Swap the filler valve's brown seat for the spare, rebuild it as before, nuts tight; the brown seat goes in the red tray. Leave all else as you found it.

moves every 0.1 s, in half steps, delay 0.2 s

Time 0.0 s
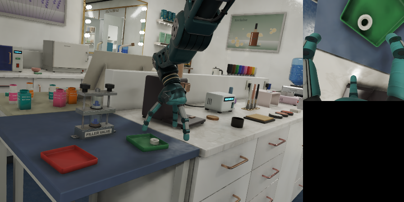C510 R523558454500600500438500578148t500416653i573542653m427542653e523480407

hold
R500498502500502500500t500506500i495497500m505497500
R498498504500506500500t500512500i490494500m510494500
R496494508502514500500i490494500m510494500
R494492510504520498500t500509500i491495500m509495500
R491488512504528498500t500506500i491495500m509495500
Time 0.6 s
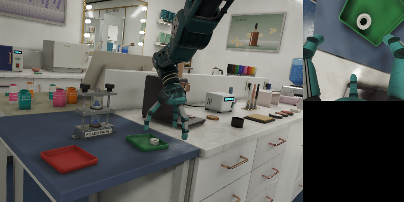C510 R522558455500600500440500580135t500424653i565538653m435538653e523479407

R491484516506534498500t500505500i491495500m509495500
R493478520506540496500t500505500i491495500m509495500
R493474522506546492500t500507500i491495500m509495500
R493470522508552490500t500508500i491495500m509495500
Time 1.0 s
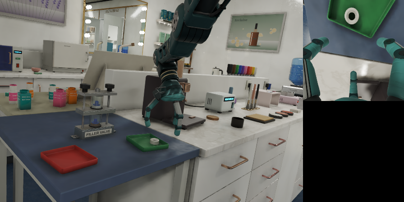C510 R521555458503600504463497593111t500433653i554531653m446531653e523473411

R493468522508552490500t500508500i490494500m510494500
R495468520508550490500t500508500i490494500m510494500
R495466522509550488500t500508500i490494500m510494500
R497470520511550488500t500508500i495497500m505497500
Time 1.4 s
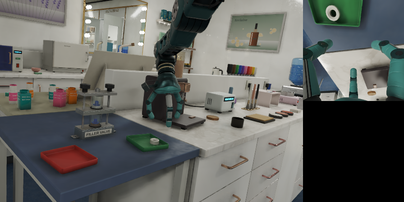C510 R520548463513599508498493600087t500443653i543525653m457525653e523466416

R495468522511548488500t500508500i495497500m505497500
R495472520511548488500t500511500
R493468522513546489500t500504499i493496498m507496498
R491472520515546489500t500515497i478488493m522488493
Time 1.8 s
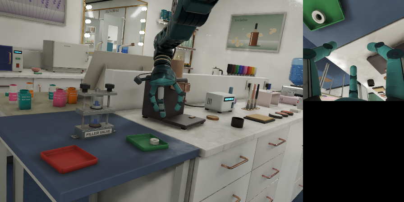C510 R519541468524597508532484593070t500453653i536521653m464521653e522462418

R489472520515546489500t500504500i499500500m501500500
R487472517515546489500t500510499i493496499m507496499
R483472517516546491500t500497501i511506503m489506503
R483476513516546493500
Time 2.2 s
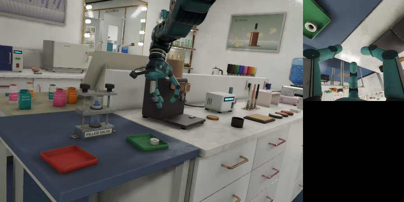C510 R517536471534594508556473578048t500463652i526515650m474515650e521463417

R481476511516546495500
R478474509516544497500
R474476507518544497500
R472476505516544499500
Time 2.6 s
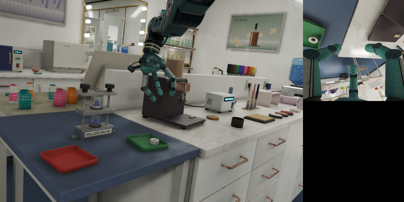C510 R513530474541591507578461549062t500460652i534519652m466519652e518466415

R470478501516544501500
R468480498516544505500
R466482494516544507500
R464482492514542507500
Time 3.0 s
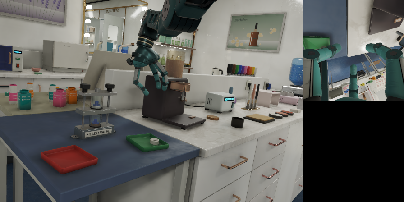C510 R507525474542590504589458516062t500460652i534520652m466520652e516470412

R461482488514540509500
R457484484514540511500
R457486482513538513500
R455488480511536513500
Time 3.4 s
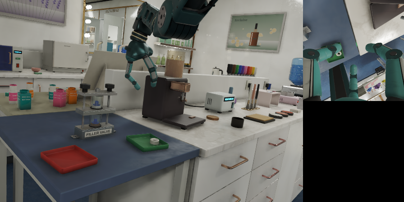C510 R498522472537593501592464485062t500460652i534520652m466520652e514475408

R453488476509536514500
R451488472509536516500
R451490470507534518500
R451492468507532520500
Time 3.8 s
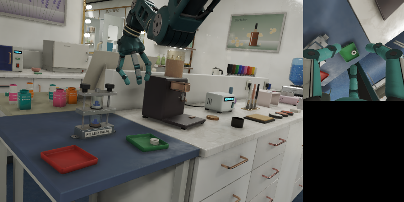C510 R488519467527596500588475458062t500460652i534520652m466520652e511481402

R452492466505532520500
R456494464505528520500
R458494466503526518500
R465496468501522516500
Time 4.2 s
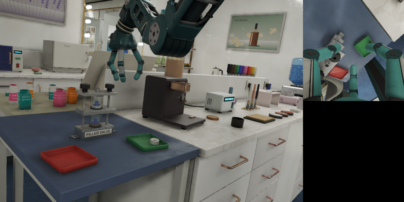C510 R478517460513599500579490439062t500460652i534520652m466520652e510487396

R471496475501516514500
R479498481501510512500
R487498487500508508500
R492500494
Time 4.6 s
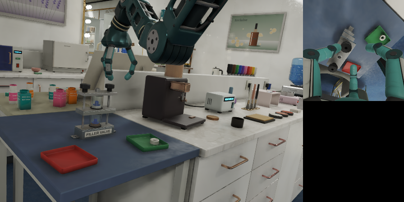C510 R471517455502600500571499429062t500460652i534520652m466520652e510491391

R498500498500502502500
hold
hold
hold
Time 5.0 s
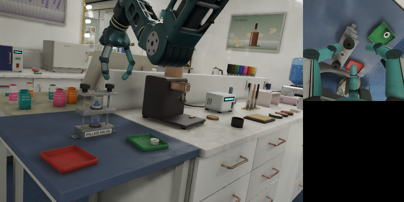C510 R470517454500600500569500428062t500460652i534520652m466520652e510491390

hold
R502500502 B500500501
B500500503
R504500502 B500500505
R504500502500502500500 B500500507
R506500504 B500500509
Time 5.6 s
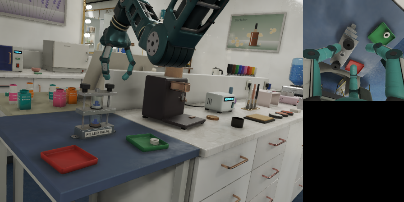C510 R470517454500600500569500428062t500460652i534520652m466520652e510491390

R510500506500502500500 B500500510
R514498509500502500500 B500500511
R518500509500504500500 B500500512
R520500511500504500500 B500500514
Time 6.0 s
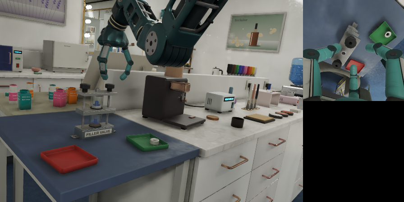C510 R469517453500600500570500429062t500460652i534520652m466520652e509491390

R521500513500506500500 B500500515
R521498515500506500500 B500500516
R525500515500506500500 B500500518
R529500517500506500500 B500500519
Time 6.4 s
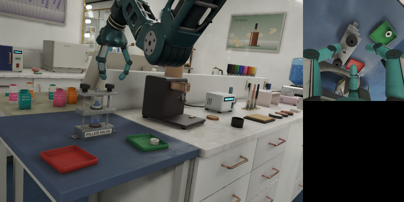C510 R467517452500600500571500429062t500460652i534520652m466520652e508491389

R529500517500506498500 B500500520
R531500520500508498500 B500500520
R535500522500508500500 B500500522
R537500522500508500500 B500500523
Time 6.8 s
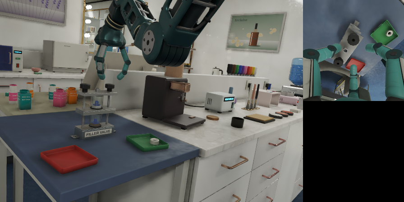C510 R466516451500600500571500430062t500460652i534520652m466520652e507491389

R537500524500508500500 B500500523
R539500524500508500500 B500500523
R541500526500508500500 B500500524
R541500526500510500500 B500500525
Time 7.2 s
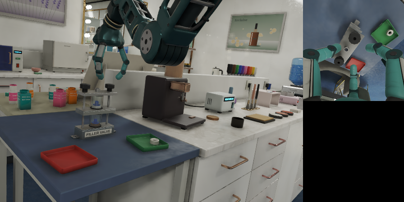C510 R466516451500600500572500430062t500460652i534520652m466520652e506491388

R541500526500510500500 B500500526
R543500526502510500500 B500500526
R545500528502510500500 B500500526
R545500528500510498500 B500500525
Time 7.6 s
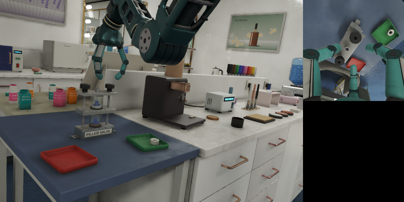C510 R465517450500600499572500431062t500460652i534520652m466520652e505490387

R547500528500510498500 B500500525
R545500528500510500500 B500500525
R545500528500510500500 B500500526
R543500528500510500500 B500500525
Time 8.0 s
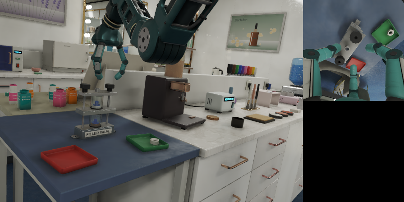C510 R465517450500600500572500431062t500460652i534520652m466520652e505490387

R543500528500510500500 B500500524
R543500528500510500500 B500500524
R545498528500510500500 B500500524
R543498526500510500500 B500500523
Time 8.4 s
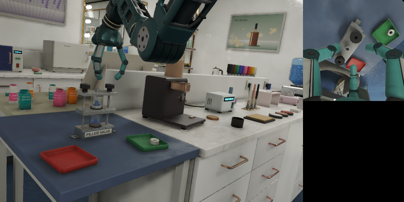C510 R465517450500600500572500431062t500460652i534520652m466520652e504490386

R541500526500508500500 B500500522
R539500524500508500500 B500500521
R539500524500508500500 B500500520
R537500524500510500500 B500500519
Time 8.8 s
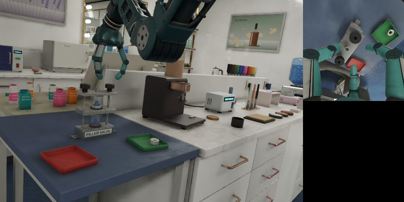C510 R465517451500600500572500431062t500460652i534520652m466520652e504489386

R537500524502508498500 B500500518
R533500522502508498500 B500500517
R531500520500508500500 B500500515
R529500517500506500500 B500500514
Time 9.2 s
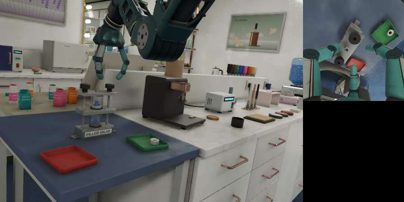C510 R466517451500600500572500430062t500460652i534520652m466520652e504489386

R529500517500506500500 B500500513
R525500515500506500500 B500500511
R523500513500506500500 B500500510
R519500513500504500500 B500500508
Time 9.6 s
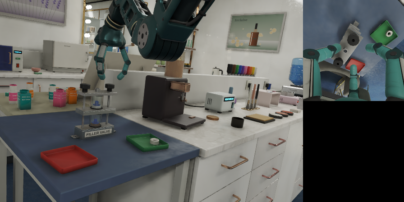C510 R467517452500600500571500430062t500460652i534520652m466520652e504488386

R518500511500504500500 B500500507
R516498509 B500500505
R514498509500502500500 B500500504
R510500506500502500500
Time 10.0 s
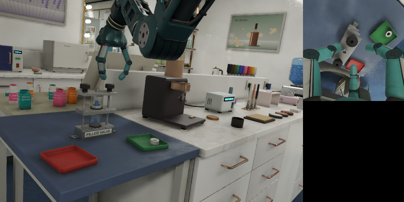C510 R468517452500600500570500429062t500460652i534520652m466520652e505488386

R508500504
R506500502500502500500
R504500502
R504500502
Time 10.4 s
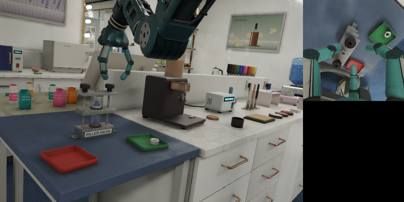C510 R469517453500600500570500429062t500460652i534520652m466520652e506488386

hold
hold
hold
R498510506500502500500t500504500i496498500m504498500
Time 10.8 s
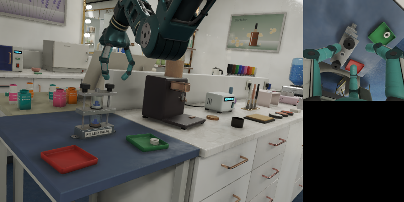C510 R470517454500600500570500428062t500460652i534520652m466520652e506488386

R493520512500506500500
R491526516500506500500t500504500i496498500m504498500
R491526516500506500500t500504500i496498500m504498500
R493526514502506500500t500504500i496498500m504498500
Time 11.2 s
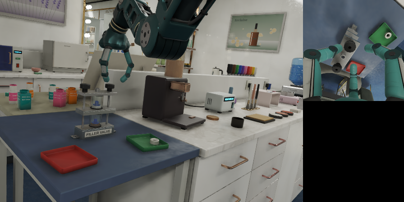C510 R469520456500600500567500426055t500464652i531518652m469518652e505487387

R496524510502506500500t500504500i496498500m504498500
R500518504500504500500t500504500i496498500m504498500
R500514500500504500500t500504500i496498500m504498500
Rt500504500i496498500m504498500
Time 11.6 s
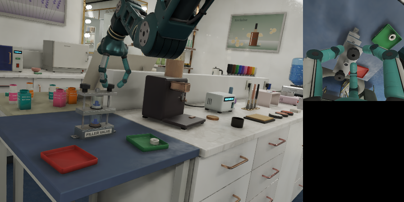C510 R468524458500600500565500424046t500468652i527516652m473516652e505487387

Rt500504500i496498500m504498500
Rt500504500i496498500m504498500
Rt500504500i496498500m504498500
Rt500504500i496498500m504498500
